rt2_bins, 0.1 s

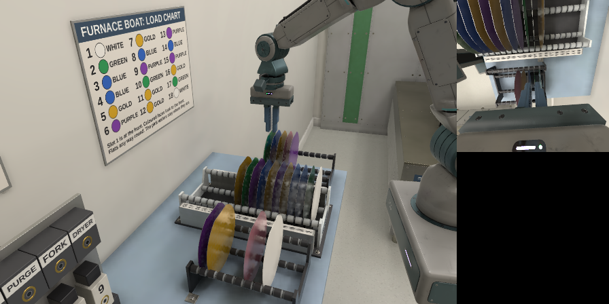R 499 -146 205, 0 0 -100, 99 -16 0, 8. Base. Camera 404 749 572, 22 -87 -44, -97 -22 -5

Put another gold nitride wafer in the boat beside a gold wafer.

0 123 115 125 128 128 128 234 128 128 128
